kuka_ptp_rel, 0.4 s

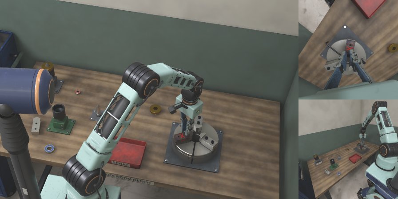R joints 35 39 3 93 -2 48 2, 481 -295 147, 1 0 -100, 55 83 0, 12. Torso joints 397. Base. Camera -752 -324 1592, 68 11 -72, 18 -98 3

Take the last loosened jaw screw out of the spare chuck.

PTP_REL {A1 -0.02, A2 -0.74, A3 -0.01, A4 -0.23, A5 0.06, A6 0.98, A7 -0.04}
GRIP(8.6)
